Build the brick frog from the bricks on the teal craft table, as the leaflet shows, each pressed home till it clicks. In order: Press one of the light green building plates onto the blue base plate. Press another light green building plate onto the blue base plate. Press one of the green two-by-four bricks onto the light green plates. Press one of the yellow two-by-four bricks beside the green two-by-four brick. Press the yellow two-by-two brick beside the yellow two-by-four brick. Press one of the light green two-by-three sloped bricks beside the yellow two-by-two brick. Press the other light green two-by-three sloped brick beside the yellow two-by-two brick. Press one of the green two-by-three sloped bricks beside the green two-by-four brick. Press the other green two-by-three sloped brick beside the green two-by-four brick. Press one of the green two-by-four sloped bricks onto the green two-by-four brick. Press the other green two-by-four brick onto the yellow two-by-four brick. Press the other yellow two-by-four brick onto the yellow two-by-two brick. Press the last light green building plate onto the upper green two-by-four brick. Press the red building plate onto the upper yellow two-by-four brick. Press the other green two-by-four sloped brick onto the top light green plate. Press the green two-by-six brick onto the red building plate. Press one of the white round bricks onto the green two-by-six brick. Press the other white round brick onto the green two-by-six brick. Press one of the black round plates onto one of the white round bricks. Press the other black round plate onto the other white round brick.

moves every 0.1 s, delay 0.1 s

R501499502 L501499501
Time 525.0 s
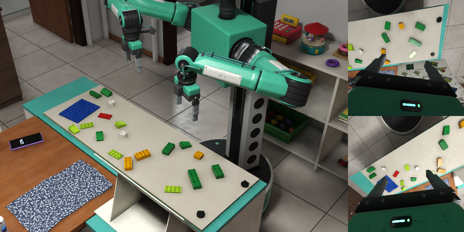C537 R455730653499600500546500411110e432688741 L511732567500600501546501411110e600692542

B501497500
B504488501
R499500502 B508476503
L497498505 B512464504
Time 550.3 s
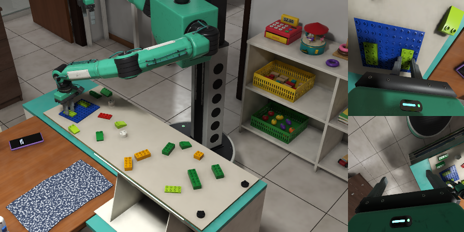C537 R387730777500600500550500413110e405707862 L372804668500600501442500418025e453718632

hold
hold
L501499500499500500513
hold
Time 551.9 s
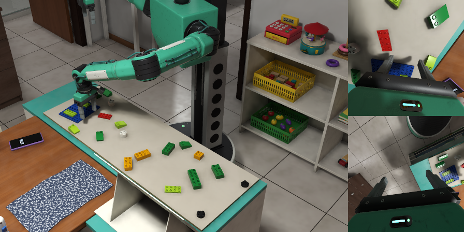C537 R388730777500600500550500413110e405707862 L401795651500600500445500417070e474706608

L559500468500498500500e553495468
L560500468e555498471
L560500467501498499500e557498475
L558500468501498499500e558500479
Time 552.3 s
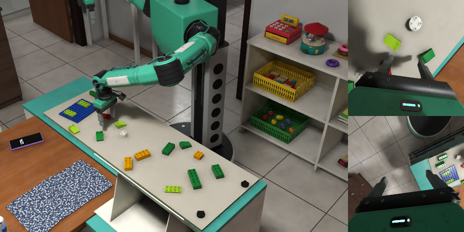C537 R388730777500600500550500413110e405707862 L425795638499600500447499415070e496704594

L558500468500498499500e562500482
L559500468e564502486
L559500468500498499500
L559500469e572517494
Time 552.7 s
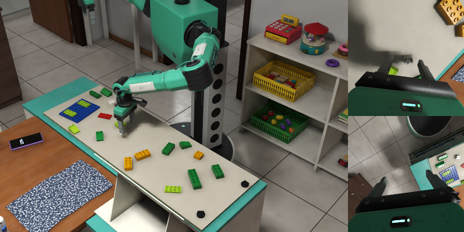C537 R388730777500600500550500413110e405707862 L449796624500600500449500414070e523703586

L558500469500498500500e574521500
L558500468500498500500e575517506
L557499469500498500500
L554499471
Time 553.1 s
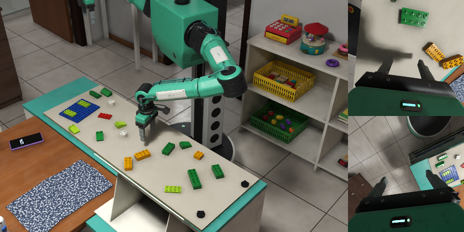C537 R388730777500600500550500413110e405707862 L473795610499600500451500413070e555710586

L549501474500499499500
L537503480500499499500
L525505487
L512503494
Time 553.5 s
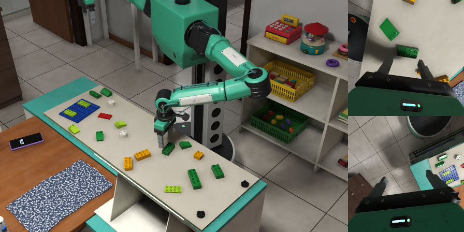C537 R388730777500600500550500413110e405707862 L490796600500600500453500412070e580717593

L504501498
hold
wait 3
L500499501
L500499502
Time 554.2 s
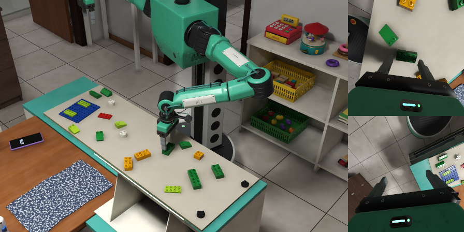C537 R388730777500600500550500413110e405707862 L493797599500600500453500412070e583718594

hold
L500499501
hold
hold
hold
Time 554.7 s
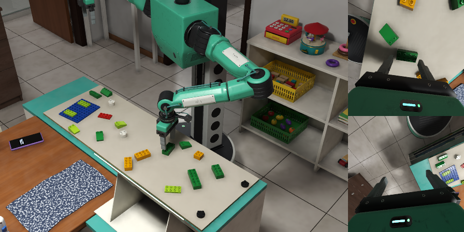C537 R388730777500600500550500413110e405707862 L492797599500600500453500412070e582718594

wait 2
L501503499
L502507498
L502508498
L501507499
L500505500
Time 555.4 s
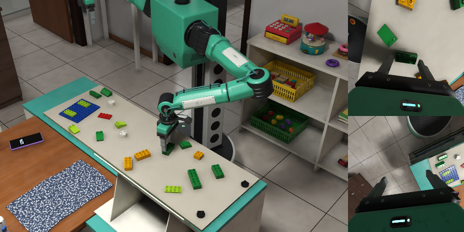C537 R388730777500600500550500413110e405707862 L493800598500600500453500412070e582718594

L500503501
L501501501
hold
L501500501500500500460
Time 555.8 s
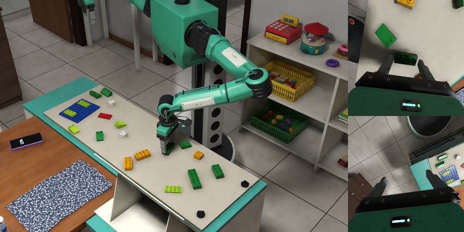C537 R388730777500600500550500413110e405707862 L492801598500600500453500412070e581718594

L501499501500500500460
L500499501500500500460
L500499500500500500490
L501499500500500500490
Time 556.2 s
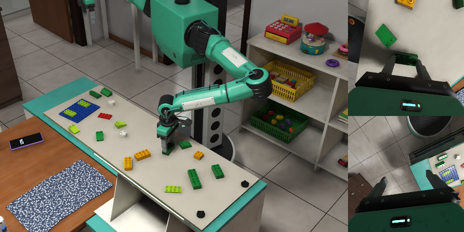C537 R388730777500600500550500413110e405707862 L493801598500600500453500412057e581718594

L501499501500500500490
hold
hold
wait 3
L500490501
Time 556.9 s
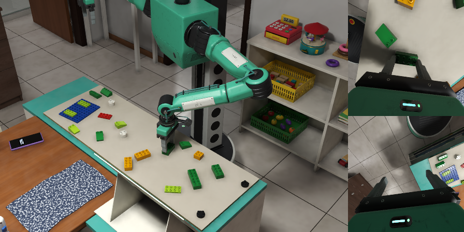C537 R388730777500600500550500413110e405707862 L492801598500600500453500412057e581718594

L498480502
L488476509
L476479517500501500500
L462485526
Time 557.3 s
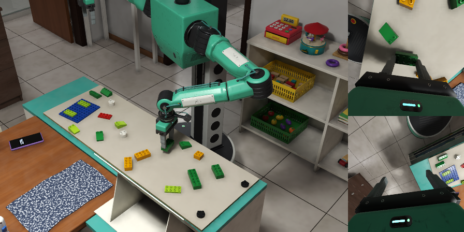C537 R388730777500600500550500413110e405707862 L491795600500600500453500412057e581718593

L453492533500502500500
L448497536
L448499536500502501500
L449499536
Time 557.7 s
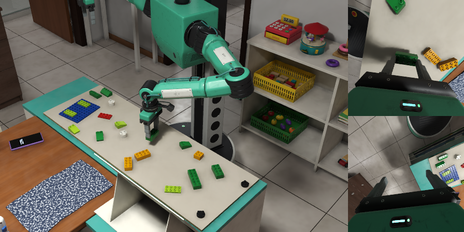C537 R388730777500600500550500413110e405707862 L472791612501600500451500413057e558712586

L449499536500501501500e430490497
L448498536500502501500e428490503
L448499536e430493508
L449499537500502501500e433497512
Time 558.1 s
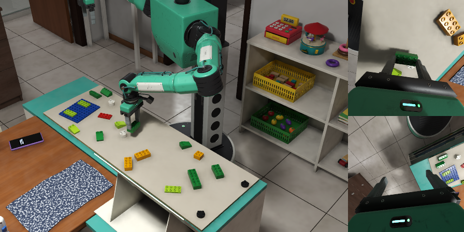C537 R388730777500600500550500413110e405707862 L451791628500600500449500414057e529708585

L449499536e436499516
L448498536500502501500e438501520
L448500535e440503524
L448499535e442503528
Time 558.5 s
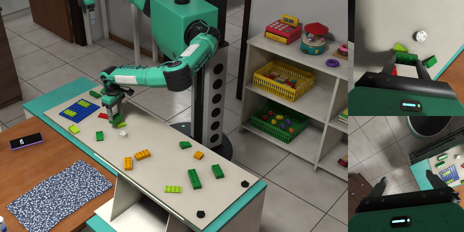C537 R388730777500600500550500413110e405707862 L429792643500600500447500415057e501707592

L449499535500502501500e447504530
L449499536e448506534
L449499535500502501500e452506536
L449498535e454508539
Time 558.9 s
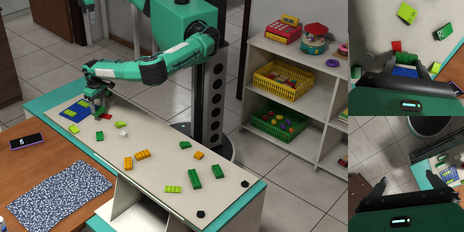C537 R388730777500600500550500413110e405707862 L410792657500600500445500416057e478709605

L450499534501502501500e456511542
L452500532e460512543
L458503528500501501500e466513541
L470508520e476512532
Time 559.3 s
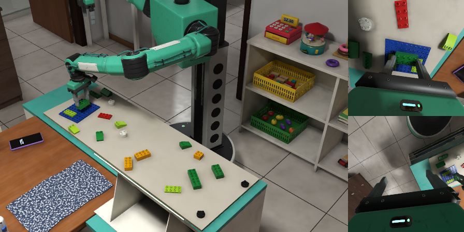C537 R388730778500600500550500413110e405707862 L386792674500600501443501418057e460712622

L483511510500501501500
L494508502
L499502499
hold
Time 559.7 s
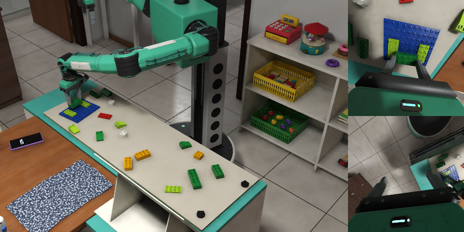C537 R388730777500600500550500413110e405707862 L377796681500600501442501418057e453716631

hold
hold
hold
L502499499
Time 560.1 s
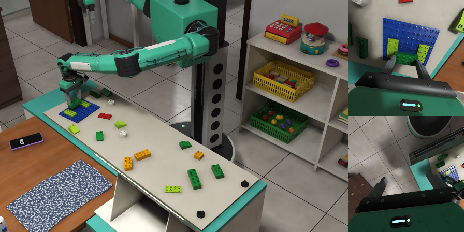C537 R388730778500600500550500413110e405707862 L377796680500600501442501418057e453716631

L502499498
hold
hold
hold
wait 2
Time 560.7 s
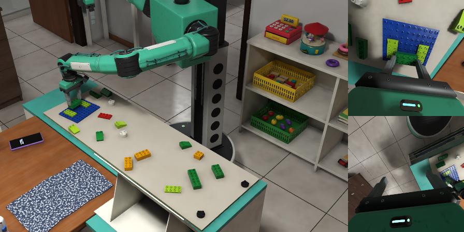C537 R388730777500600500550500413110e405707862 L377796680500600501442501418057e454716631

hold
L501502500502500498500
L501506501504500496500
L501507501
L500505500
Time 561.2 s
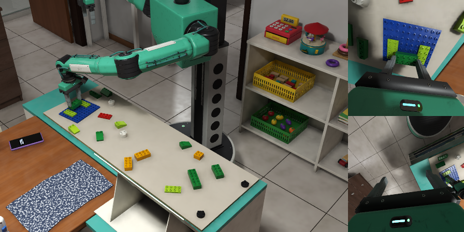C537 R388730777500600500550500413110e405707862 L377798680504600504442506418057e453718632

L499502499
L499501498
L500501499498500502500
L500501500496500503500
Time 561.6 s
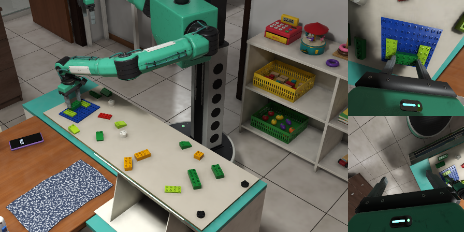C537 R388730777500600500550500413110e405707862 L376799680503600504442506418057e453720632

L501502501
L501503501499500501500
L501509501
L502515501
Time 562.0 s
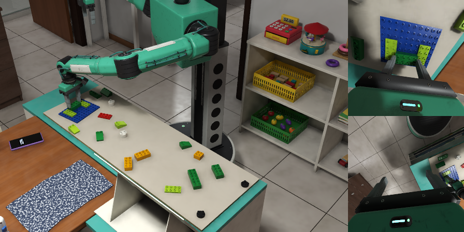C537 R388730777500600500550500413110e405707862 L376799680500600501442501418057e453719633

L502516501
L502515501
L502509501
L502504501e500499501
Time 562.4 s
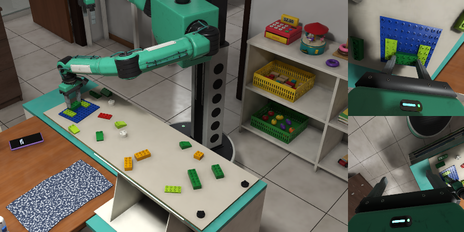C537 R388730778500600500550500413110e405707862 L376799680500600501442501418057e453720633

L502503501
hold
hold
hold
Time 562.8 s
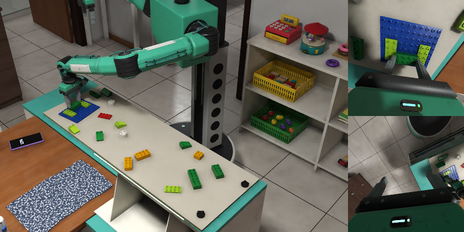C537 R388730777500600500550500413110e405707862 L376799680500600500443500418057e452718633

L502501500500500499500
L502500500499500500500
L501500501
hold
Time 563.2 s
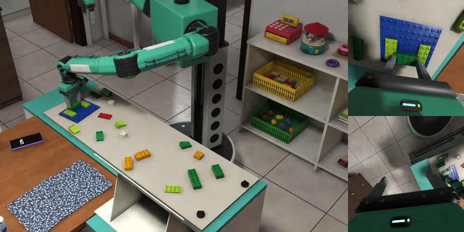C537 R388730777500600500550500413110e405707862 L376800680500600500442500418057e452718633

L500500500
L501500498
L502500499
L503501500
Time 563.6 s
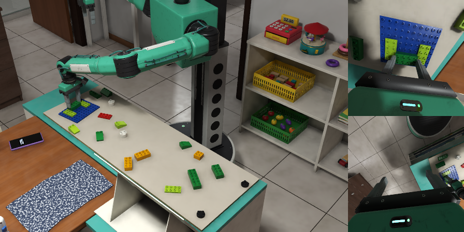C537 R388730778500600500550500413110e405707862 L375800680500600499442500418057e452718634

L502508500
L502514500
L502515500
L502512500
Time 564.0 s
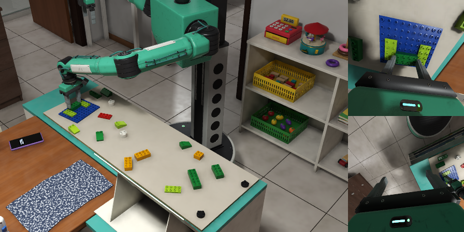C537 R388730778500600500550500413110e405707862 L376800680500600499442499418057e452719634

L502506500
L502501500
L502499500
hold
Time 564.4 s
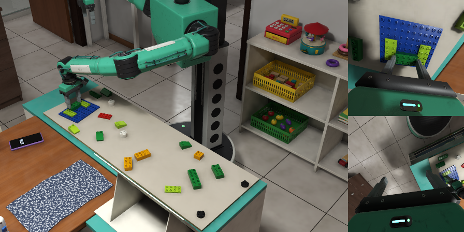C537 R387730777500600500550500413110e405707862 L376800680500600500442500418057e452719633

hold
hold
hold
hold
L501507499
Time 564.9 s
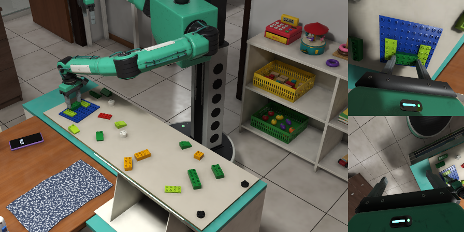C537 R388730777500600500550500413110e405707862 L376800680500600500442500418057e452719633

L502514500
L502516500
L502514500
L502508499e500502501
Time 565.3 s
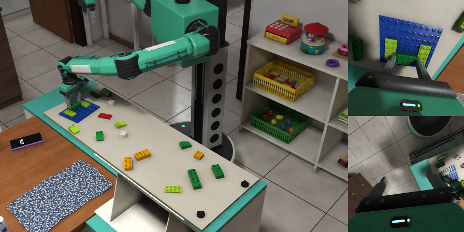C537 R388730778500600500550500413110e405707862 L376800680500600500442500418057e452720633

L502501499e498497502
L502499499
hold
L502499500500500500500
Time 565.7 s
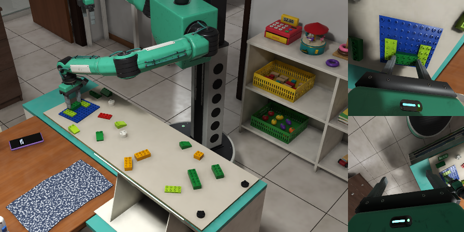C537 R387730777500600500550500413110e405708862 L376800680500600500442500418057e452719633

hold
L501499500500500500513
hold
hold
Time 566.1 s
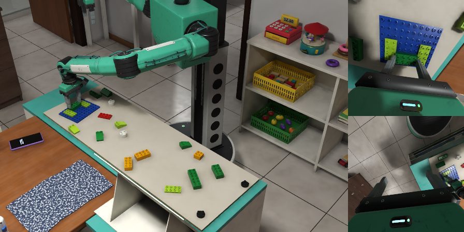C537 R388730777500600500550500413110e405708862 L376800680500600500442500418057e452719633

hold
L502498499
L505492495500499500500
L510486488500498500500
L520486474500495500500
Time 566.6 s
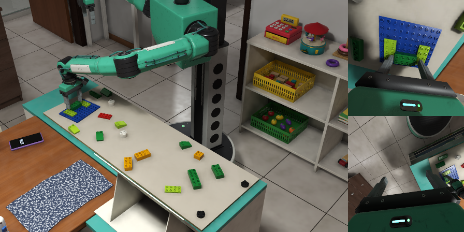C537 R388730777500600500550500413110e405708862 L376799680501600500443500418070e453718632

L529491462500492500500e526490465
L536496452500490500500e534490459
L540498448500490500500e540493457
L541499447500490500500e541496460
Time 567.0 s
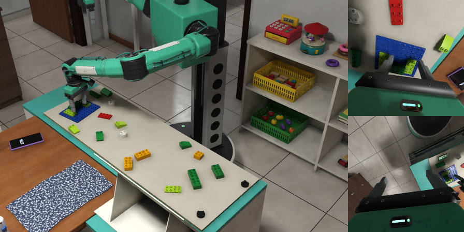C537 R388730777500600500550500413110e405707862 L386795665500600500451500413070e463713619

L540500447501489500500e544495463
L540500447500489500500
L541499446500489500500
L540499447500490500500
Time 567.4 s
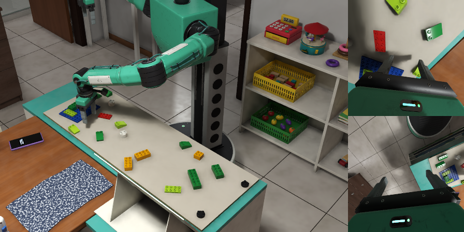C537 R388730777500600500550500413110e405707862 L403796643500600500466500406070e482711602

L541500446500490499500e549497476
L541500447500489499500e548496480
L540499447500489500500e547499483
L540499447500490500500e546502486
